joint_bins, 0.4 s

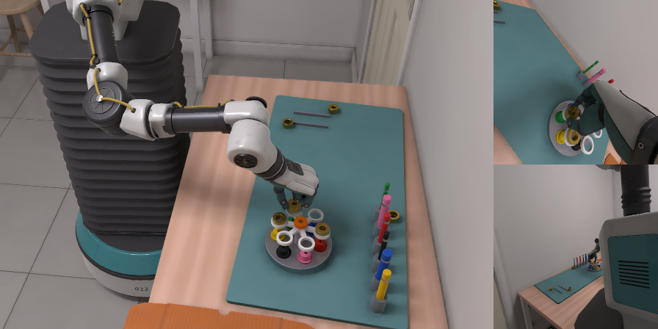R joints 21 63 78 75 -68 -25, 481 -584 103, 0 0 -100, 98 22 0, 13, tips 15 27 124, 15 65 125, 7 45 63, -10 43 56, -22 42 51. Torso joints 315. Base. Camera 395 -1373 970, -2 72 -69, 100 2 0

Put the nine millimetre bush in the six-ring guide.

128 125 125 126 129 125 0 128 128 128 128 128 128 128 128 128 128 128 128 128 128 128 128 128 128 128
